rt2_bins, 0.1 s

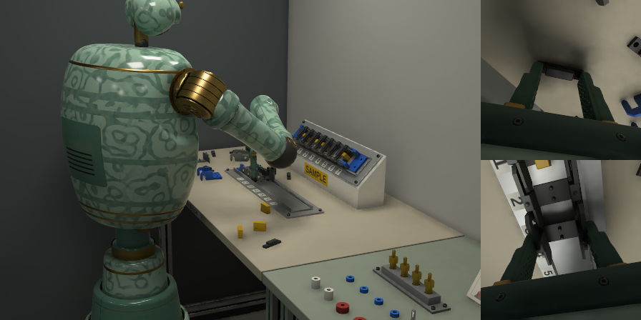R 477 -75 49, 0 0 -100, 91 -42 0, 57. L 408 268 22, -2 1 -100, 27 -96 -2, 45. Base. Camera -1149 -1551 727, 69 67 -28, 70 -72 0

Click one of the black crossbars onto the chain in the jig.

0 129 127 125 128 128 130 146 128 128 127 127 127 128 244 128 128 128
